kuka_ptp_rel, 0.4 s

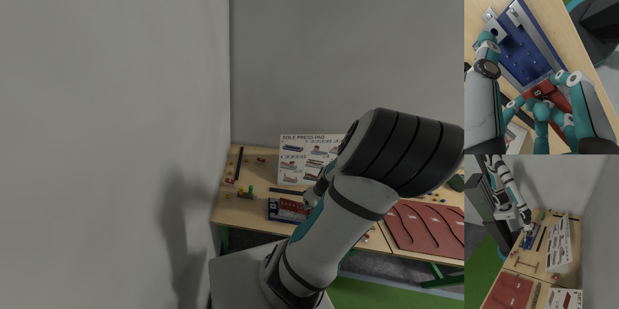R joints 50 10 136 0 33 -117, 291 -277 865, 0 0 -100, 40 92 0, 80, tips 0 -107 138, 33 -10 147, -9 -13 117, 13 -18 90, -33 -11 148. Torso joints 623. Base. Camera 21 167 1574, 70 -16 -69, -23 -97 0

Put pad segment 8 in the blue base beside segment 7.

PTP_REL {A1 0.14, A2 0.28, A3 1.19, A4 1.38, A5 -2.37, A6 -2.48}
GRIP(81.3)
